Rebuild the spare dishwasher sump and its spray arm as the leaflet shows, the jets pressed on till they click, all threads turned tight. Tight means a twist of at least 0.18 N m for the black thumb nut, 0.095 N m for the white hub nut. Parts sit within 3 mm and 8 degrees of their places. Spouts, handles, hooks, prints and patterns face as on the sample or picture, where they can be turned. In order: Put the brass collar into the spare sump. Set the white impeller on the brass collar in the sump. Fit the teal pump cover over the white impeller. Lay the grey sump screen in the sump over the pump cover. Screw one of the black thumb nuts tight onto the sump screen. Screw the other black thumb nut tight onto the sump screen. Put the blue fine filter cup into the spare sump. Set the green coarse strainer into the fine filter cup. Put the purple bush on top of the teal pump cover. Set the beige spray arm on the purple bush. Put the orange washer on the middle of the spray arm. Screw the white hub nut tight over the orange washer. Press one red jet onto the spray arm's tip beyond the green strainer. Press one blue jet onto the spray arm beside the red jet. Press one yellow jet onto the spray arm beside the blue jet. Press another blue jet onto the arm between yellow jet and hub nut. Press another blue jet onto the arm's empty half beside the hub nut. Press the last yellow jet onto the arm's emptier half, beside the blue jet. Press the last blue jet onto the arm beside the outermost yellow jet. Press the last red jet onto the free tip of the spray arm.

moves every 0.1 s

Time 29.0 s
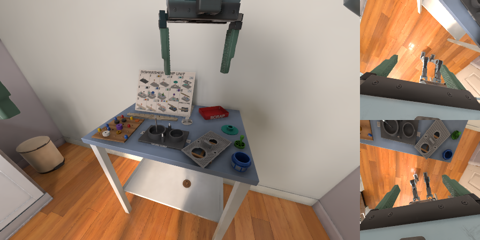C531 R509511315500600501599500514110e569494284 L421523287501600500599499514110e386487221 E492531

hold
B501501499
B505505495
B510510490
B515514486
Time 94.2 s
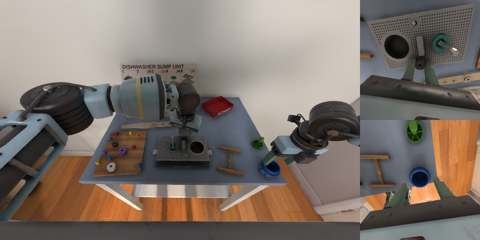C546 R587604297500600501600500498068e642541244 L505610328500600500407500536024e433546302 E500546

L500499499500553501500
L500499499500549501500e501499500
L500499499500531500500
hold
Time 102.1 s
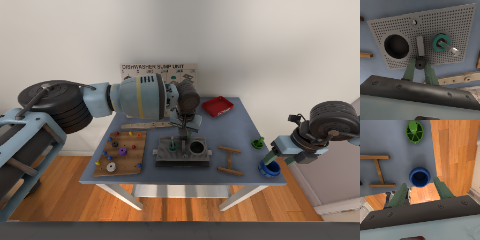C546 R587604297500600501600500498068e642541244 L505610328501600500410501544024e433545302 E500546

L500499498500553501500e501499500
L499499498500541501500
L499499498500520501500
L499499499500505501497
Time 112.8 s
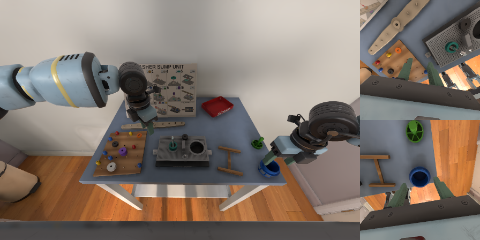C546 R587604297500600501600500498068e642541244 L468595326500600500569500427038e399532292 E500546

L449514498500485500500e462506478
L449514498500485500500
L449514498499484500500
L449515498499484500500
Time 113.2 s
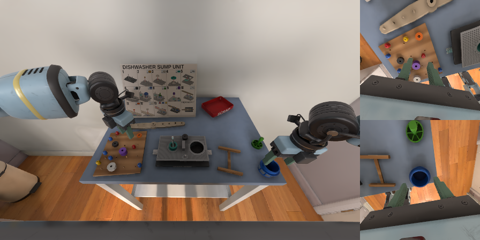C546 R587604297500600501600500498068e642541244 L442602325500600499585499448038e383535281 E500546

L450515499500484500500
L454516499500485500500e477506476
L469517499500489500500
L486517500500494501500
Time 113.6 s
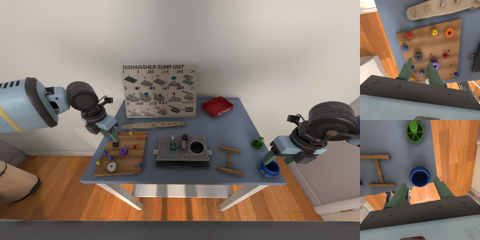C546 R587605297500600501600500498068e643541244 L426609325500600499594499465038e373539272 E500546

L496512500500497501500
hold
L500500500
hold
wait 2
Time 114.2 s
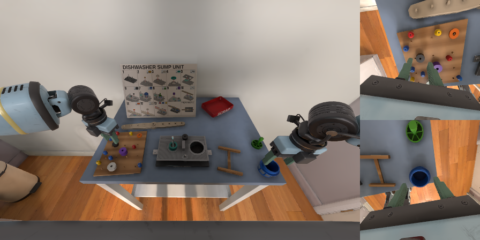C546 R587605297500600501600500498068e642541244 L425611325500600499594500467038e373540271 E500546

L500509500
L500518500
L500521500
L500517501
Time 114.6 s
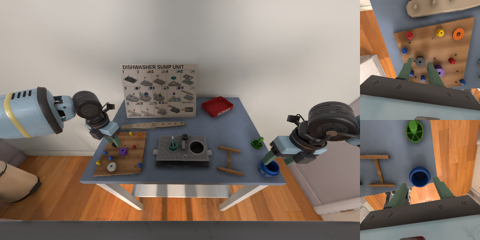C546 R587605297500600501600500498068e642541244 L425617325499600499594500467038e373543272 E500546

L500510500
hold
hold
L499500500500500500483
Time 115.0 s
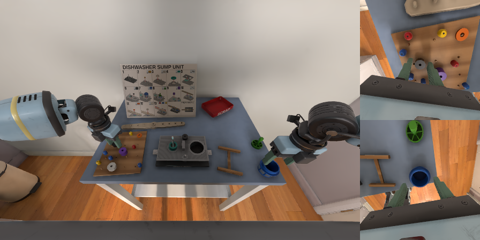C546 R587605297500600501600500498068e642541244 L425620325499600499594500467038e373544272 E500546

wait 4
L500500500500500500495
hold
hold
L503489499500497500500
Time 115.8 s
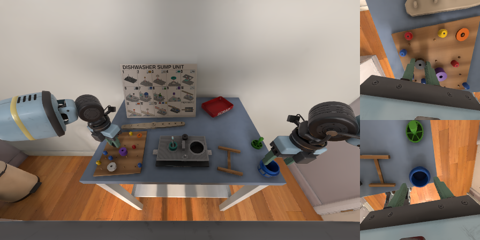C546 R587605297500600501600500498068e642541244 L425620325500600499594500467026e373544272 E500546

L509479498500493500500
L521475495500488500500
L533477491500484500500e512487513
L540480491500482500500e518485518
